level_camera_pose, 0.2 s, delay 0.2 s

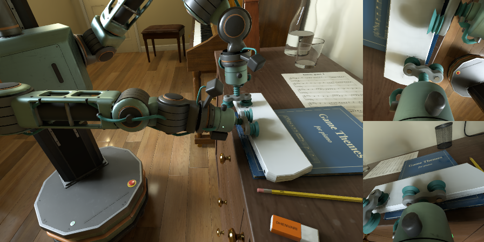R 144 277 352, 97 24 1, 1 1 -100, 40. L 123 285 451, 9 98 -15, -100 9 -4, 0. Camera 782, -5 59 81, 100 8 0
R536569338597524501501501400040 L531571363509598485400509496000

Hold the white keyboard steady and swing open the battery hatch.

R536575338597525501501501400040 L532569363512597480401511494000
